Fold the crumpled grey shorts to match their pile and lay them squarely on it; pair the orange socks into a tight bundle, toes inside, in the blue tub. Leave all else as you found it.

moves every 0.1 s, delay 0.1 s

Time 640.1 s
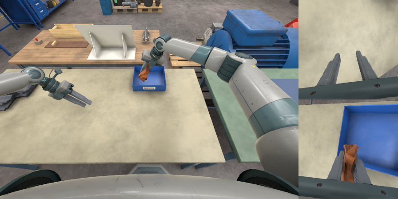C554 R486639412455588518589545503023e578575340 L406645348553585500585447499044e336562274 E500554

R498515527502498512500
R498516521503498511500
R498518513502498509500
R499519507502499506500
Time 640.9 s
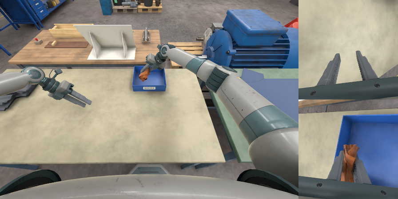C554 R485653421441578518580559507023e571587337 L406645348553585500585447499044e336562274 E500554

R499529500501499503500
R500530500501500503500
R499532499500500503500
R499531500500500503500
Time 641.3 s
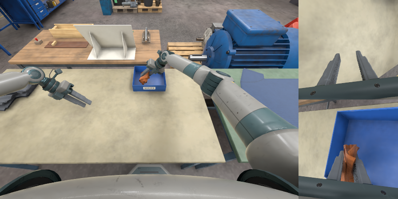C554 R484662421438576518578562508023e567592336 L406645348553585500585447499044e336562274 E500554

R500523499
hold
R501503498501500501500
R501500498
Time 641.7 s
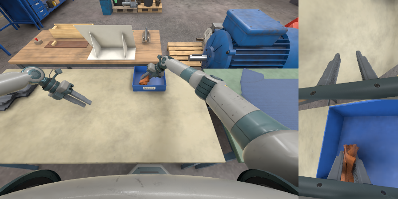C554 R484668422437575518577563508023e563596335 L406646348553585500585447499044e336562274 E500554

hold
hold
hold
hold
R498497498500500500513
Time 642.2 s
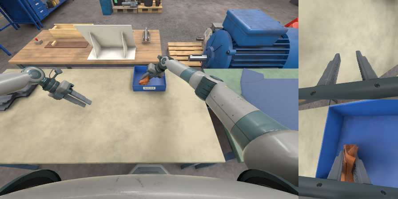C554 R484668422437575518577563508023e563596334 L406645348553585500585447499044e336562274 E500554

R495495498500500500524
R493494498
R493494497500500500511
R495493497
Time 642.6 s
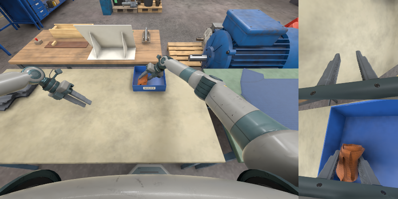C554 R482667422437575518577563508058e562595335 L406645348553585500585447499044e336562274 E500554

R498493497500500500505
R502493498500500499500
R505493498500501497504
R508492498500501496500
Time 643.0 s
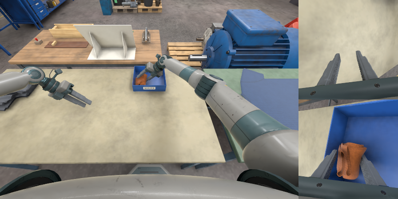C554 R482666421438576518578562508067e563595335 L406645348553585500585447499044e336562274 E500554

R511492497500501496505
R514491497500501496500
R516491497500501495504
R515490497500501495500
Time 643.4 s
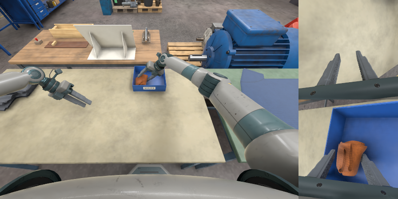C554 R485663421442579519581558507076e568592336 L406645348553585500585447499044e336562274 E500554

R515489497499501495500
R514486496499501493500e507483506
R513483496499501491500e505478508
R513478495499501489500
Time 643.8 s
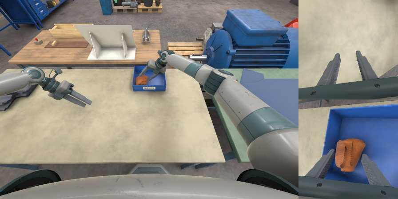C554 R489660420448583519585552505076e572588337 L406645348553585500585447499044e336562274 E500554

R512474494498501488500
R511470493498501488500
R511469492498501489500
R509476494499501492500
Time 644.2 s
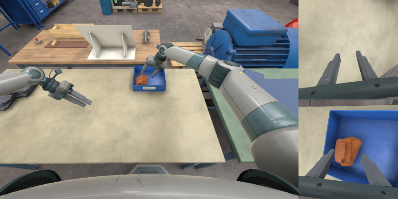C554 R493650418460590518592540503076e573579340 L406645348553585500585447499044e336562274 E500554

hold
R503494498
hold
hold
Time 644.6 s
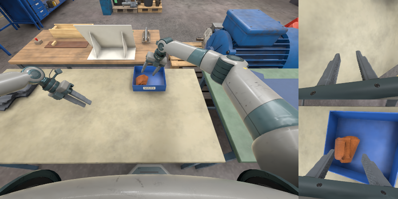C554 R494648418463591518593537503076e574576341 L406645348553585500585447499044e336562274 E500554

hold
hold
R501498498
hold
R501498498
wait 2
R505487491499499498500
R509476483498499496503
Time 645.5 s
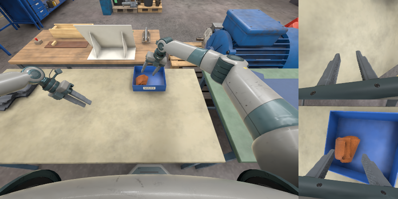C554 R494647417463591518593537503076e574575341 L406645348553585500585447499044e336562274 E500554

R514469476498499494500
R516469471498499494503e520476501
R518473468498499494500
R518478466497499494500
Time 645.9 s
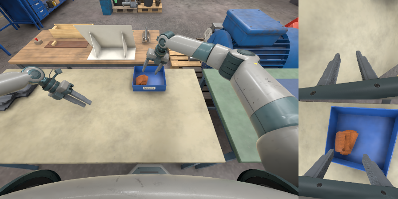C554 R499637408470594516595530503080e582568341 L406646348553585500585447499044e336562274 E500554

R519483463497499494500
R520488460497499494500
R521491456497500495500
R522493453497500495500
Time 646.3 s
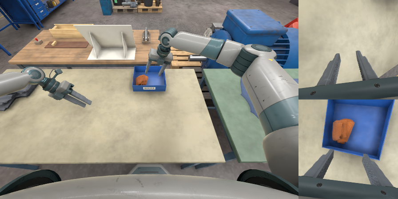C554 R504633397475596513597525503080e591564339 L406646348553585500585447499044e336562274 E500554

R523494450496500495500e527492491
R523494447497500495500e528491490
R524495444497501495500e528492489
R525496441497501495500e528493488
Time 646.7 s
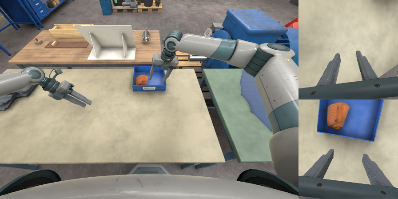C554 R512631379481598511598519502080e600561335 L406646348553585500585447499044e336562274 E500554

R527497438496500495500e527496487
R526498438496500495500e526496487
R520499453e519498490
Re509499495
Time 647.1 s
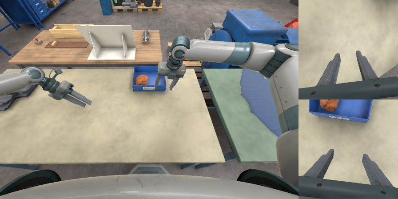C554 R518631363485599509599515501080e609560331 L405645348553585500585447499044e336562274 E500554

hold
R502500496
hold
hold
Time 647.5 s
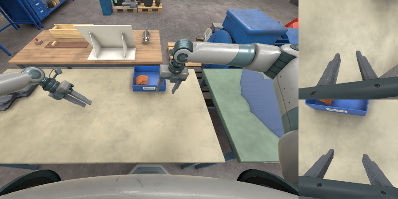C554 R520631360486599507599514501080e610560330 L406646348553585500585447499044e336562274 E500554

hold
hold
hold
hold
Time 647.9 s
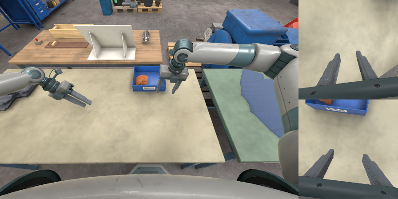C554 R520631360486599507599514501080e610560330 L406646348553585500585447499044e336562274 E500554

R501500499
hold
hold
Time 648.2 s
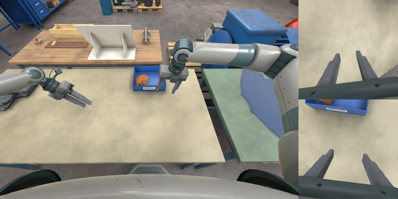C554 R520631360486599507599514501080e610560330 L406646348553585500585447499044e336562274 E500554

hold
hold
hold
hold
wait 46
done
